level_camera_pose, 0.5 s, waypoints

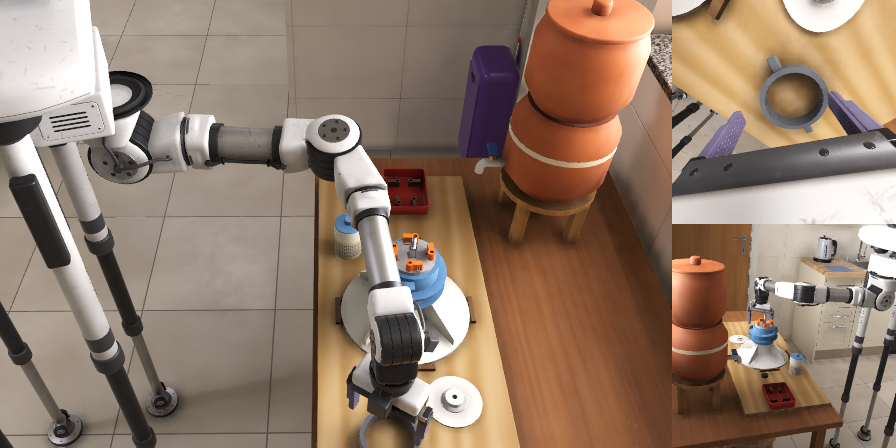R 87 1000 535, -1 100 0, 85 1 -52, 110. Camera 1078, 0 72 70, 100 -1 0
R522750384499600500585501448110

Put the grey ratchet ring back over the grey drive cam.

R524753381499600500585501448110
